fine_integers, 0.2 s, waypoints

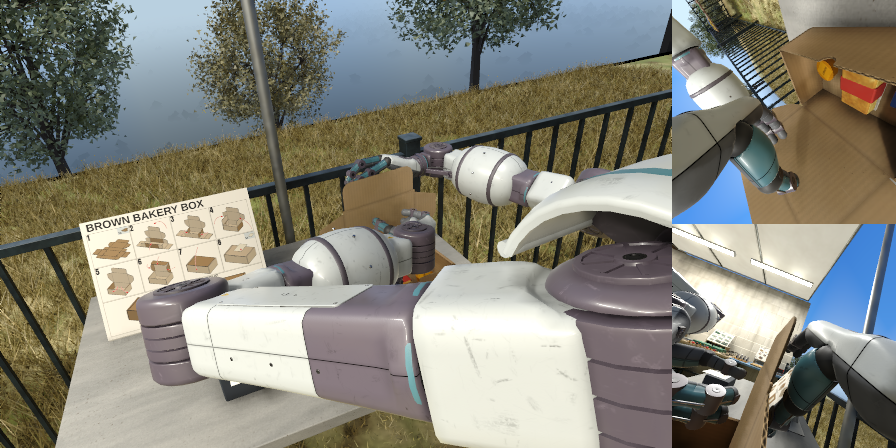R 848 12 225, -18 81 -56, 8 58 81, 119, tips 21 -14 152, 30 129 154, 6 130 154. L 764 -4 188, 99 11 -11, -9 97 23, 67, tips 21 -14 153, 30 -101 155, 6 -102 154. Base. Camera -52 454 722, 82 -30 -49, -40 -91 -10
84812,1197,22510,160,-26135,-13477,11900,2147,-1381,15178,3024,12946,15366,580,13042,15449,76425,-357,18846,1016,16893,2640,6683,2117,-1429,15326,2969,-10133,15467,575,-10171,15450,0,0,0

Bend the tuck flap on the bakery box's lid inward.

84819,1195,22507,115,-26144,-13514,11900,2144,-1393,15225,3022,12945,15372,580,13084,15470,77352,-920,19051,2370,16177,2645,6661,2128,-1477,15327,2965,-10150,15468,581,-10135,15450,38,1,4
